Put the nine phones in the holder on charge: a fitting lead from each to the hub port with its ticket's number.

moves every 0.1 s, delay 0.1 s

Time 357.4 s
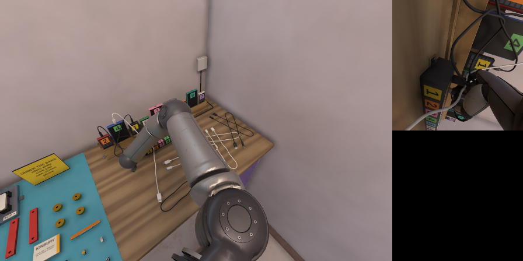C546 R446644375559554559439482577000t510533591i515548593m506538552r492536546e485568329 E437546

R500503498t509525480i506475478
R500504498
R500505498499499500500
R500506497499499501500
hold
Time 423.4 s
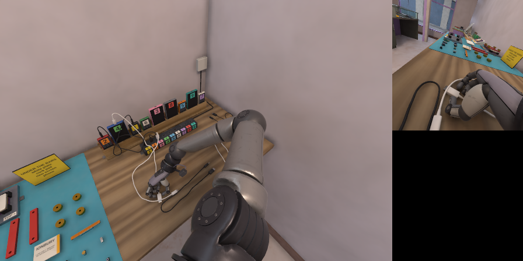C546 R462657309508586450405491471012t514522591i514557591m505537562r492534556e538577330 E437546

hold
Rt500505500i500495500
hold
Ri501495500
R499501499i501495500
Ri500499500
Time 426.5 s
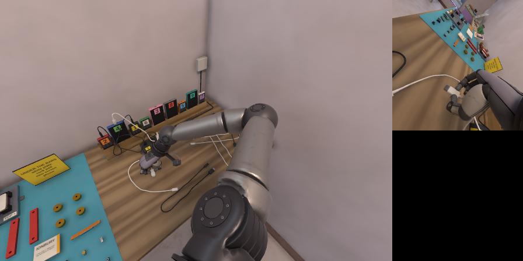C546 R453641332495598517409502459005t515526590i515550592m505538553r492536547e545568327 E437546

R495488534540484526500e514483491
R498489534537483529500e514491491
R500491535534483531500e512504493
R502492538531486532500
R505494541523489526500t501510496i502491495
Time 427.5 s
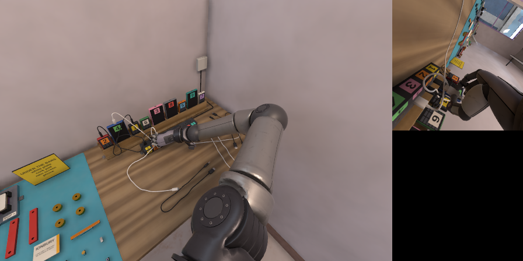C546 R455632371433537564429491430005t515526591i516550592m505538553r492536547e546570326 E437546

R508518538
R502520527
R499514514
R498507506
hold
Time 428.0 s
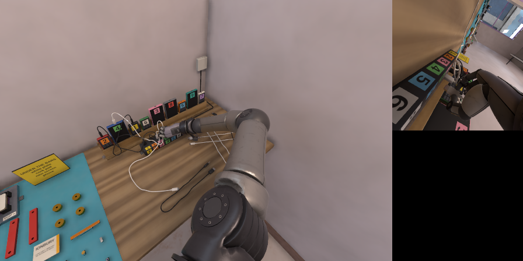C546 R457639384432538563429491430005t515526591i516550592m505538553r492536547e539576329 E437546

hold
hold
R499501499501502501500
R499503499502503501500i501492496
R499505499t500508497
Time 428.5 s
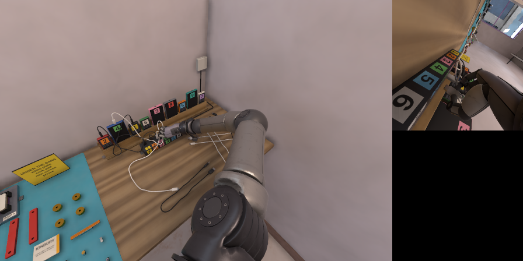C546 R457640385433536565428491431005t515526591i516550592m505538553r492536547e538576329 E437546

R499505499
R499505500
R499505500
R499505499501500498500
R498505498501500497500
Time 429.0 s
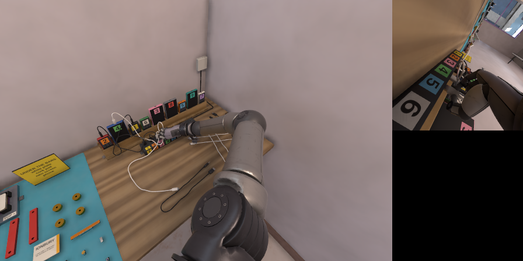C546 R457642385434536566427492432005t515526591i516550592m505538553r492536547e538577330 E437546

R498504499501500497500t501509496i501491495
Rt502511495i502489494
Rt502512494i502488493
R499502499t502514493i502487492
Rt502515492i499485491
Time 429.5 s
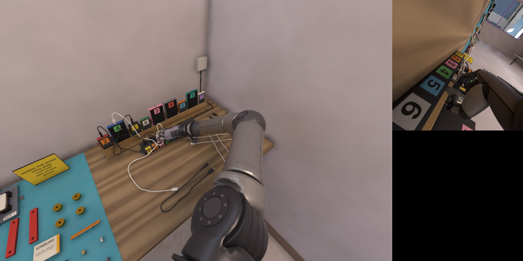C546 R457642385435537566427494432005t513527590i519550592m505538553r492536547e538577330 E437546

Rt503515492i500485490
hold
Ri502484490
hold
Rt504518490i504483489
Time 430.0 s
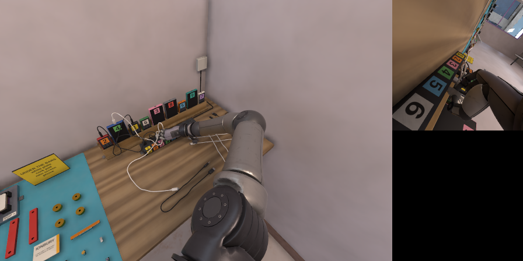C546 R457643385435537567427494432005t513526591i515550592m505538553r492536547e538577330 E437546

R498501500499500499500t504519489i504482488
R498502501498500497500
R498503501497500497500i504481487
R499505501496500497500
R499505501496500498500t504520489
hold
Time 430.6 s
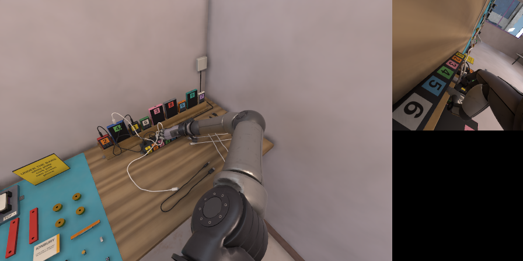C546 R457643385436541565427494432005t513526591i515550592m505538553r492536547e537577330 E437546

hold
hold
R499505499501500498500
R499505499502500496500t505525483i505477481
R499506499500500496500t506526482i506476480
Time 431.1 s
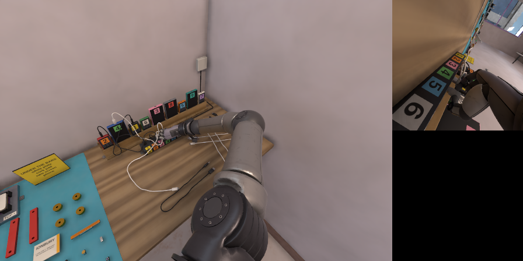C546 R457644385436542565427495432005t513527591i515550593m505538553r492536547e537577330 E437546

R499507500498500496500
R499509500496500497500i506475479
R499509500496500498500
Rt506527481
hold
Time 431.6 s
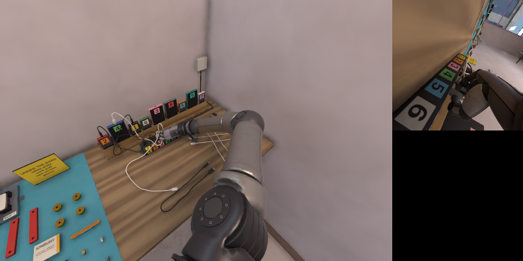C546 R457645385438547563427495432004t513527591i515550592m505538553r492536547e536578330 E437546

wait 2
R500504499500501498500
R500505499501500498500
R500505499501500498500
hold
R500505499
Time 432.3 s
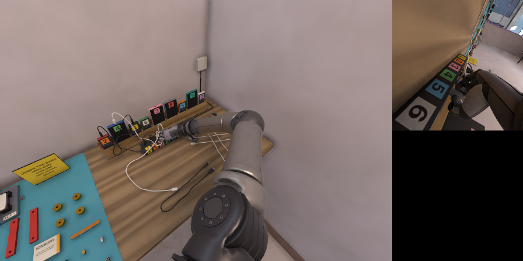C546 R457645385439547563427496432004t512527591i515550593m505538553r492536547e537577330 E437546

hold
hold
R499503499t505523485i505477483
R499501499t505520488i505480486
R499499500t505518489i504482488
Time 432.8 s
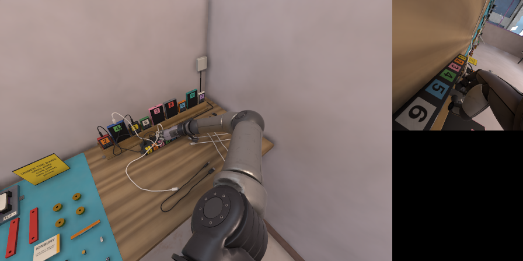C546 R457645385439547563427497432004t512527591i515550593m505538553r492536547e537577330 E437546

Rt504517490i503483489
R499498500t504512493i503488492m500500502r500500502
Rt502503498i500498497m500500505r500498505
Rt502496500i499506499m500499508r500498506
Rt501495500i499507499m500498505r500499505
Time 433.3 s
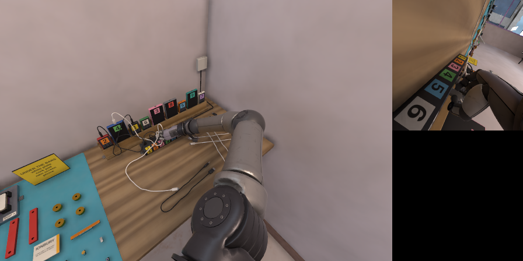C546 R457645385439548563427497432005t513527590i515551592m505537556r492534550e537577330 E437546

Rt501494501i499507500m500499504r500500504
Rt500497500m500500503
Rm500501503
R500499498t500501500m500501503
R503498495
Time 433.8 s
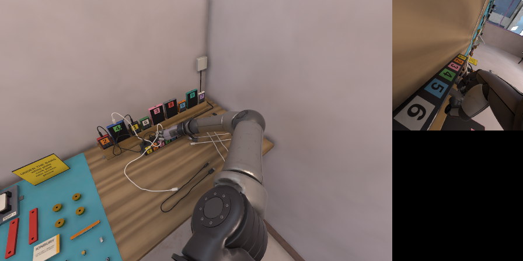C546 R457645385439548563427497432013t514521591i514558591m505536563r492534555e537577330 E437546

R508496490
R514492483i500499500
R519488479m500500499
R519484479501503498500
R516481484502507496500i500499500
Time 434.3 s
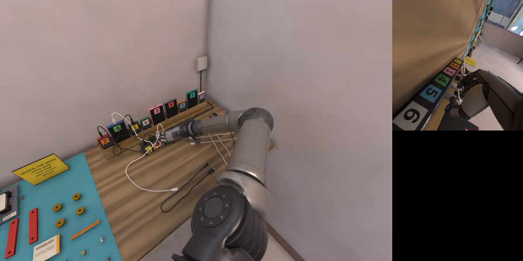C546 R462642379439548564427497432012t514522591i514558592m505537564r492534555e545571327 E437546

R509480492505514491500m500500499
R502480499508519485500
R498482503509521479500
R496483506509520475500e505502497
R498484507510516469500e496505503
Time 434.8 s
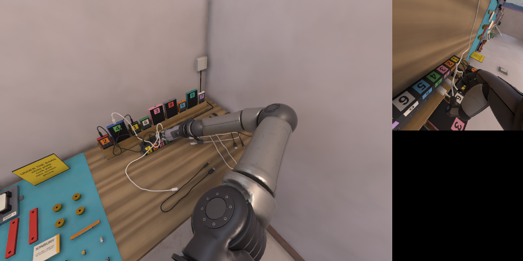C546 R465634378466550580414518452012t514522591i514557592m505537562r492534555e552566322 E437546

R502485503510510463500
R510488495509501457500
R519491485507492454500
R528495476501483453500
R534498468495478454500
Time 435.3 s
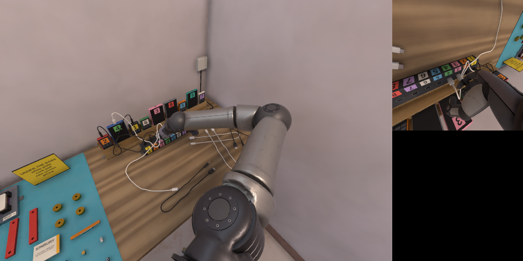C546 R470629377499547588439570463012t514522591i514557592m505537562r492534555e549567324 E437546

R537501463488476455500
R539504460483476457500
R539506459478476459500
R539508458475477460500
R538509458472479461500
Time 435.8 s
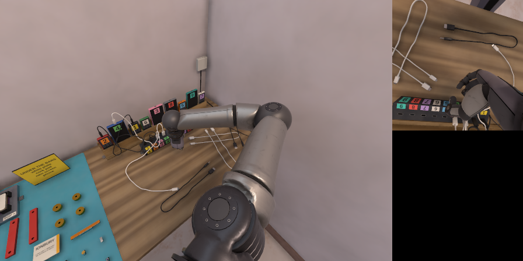C546 R487630360504564577509576436012t514522591i514557592m505537562r492534555e548567325 E437546

R537511458470480462500
R537514458468481463500
R535517459467482465500
R533521462468485468500
R529524467471488473500
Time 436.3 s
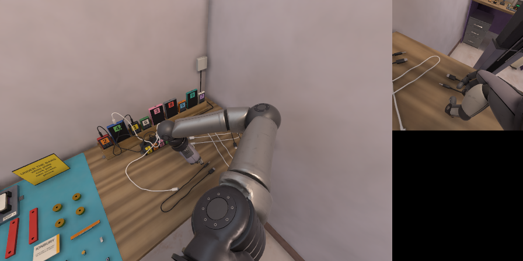C546 R504637341527585545561521424012t514522591i514557592m505537562r492534555e542571328 E437546

R522527475481492482500
R514526483
R508518490497499497500
hold
hold
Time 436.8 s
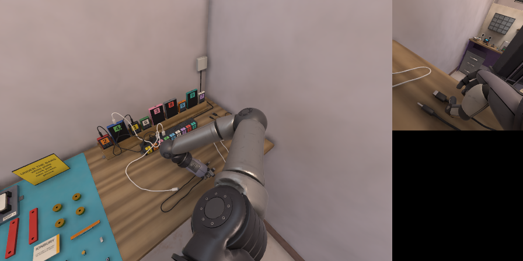C546 R512647332541586529570491429012t514522591i514557592m505537562r492534555e538575330 E437546

hold
hold
R505506505501501500500
R511513510501502500500
R513517511
R510518509
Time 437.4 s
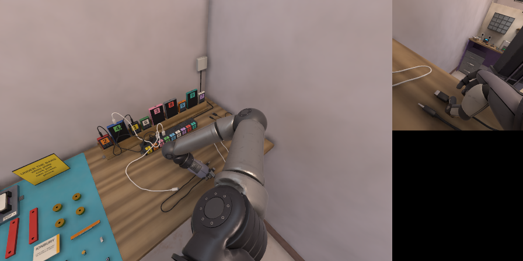C546 R514650334542586529568491427012t514522591i514557592m505537562r492534555e538576330 E437546

R505515505
R502512501
R502507498
R504503495
R506501494
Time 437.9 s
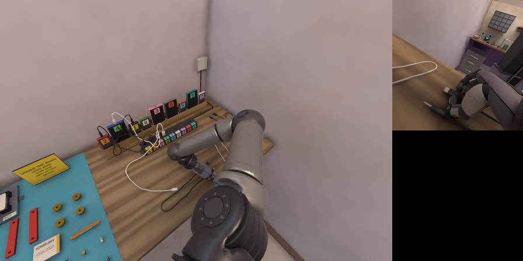C546 R517656336542586529568492427012t514522591i514557592m505537562r492534555e537577330 E437546

R507500493
R504501495
R501501498
hold
Rt499504500i500496500
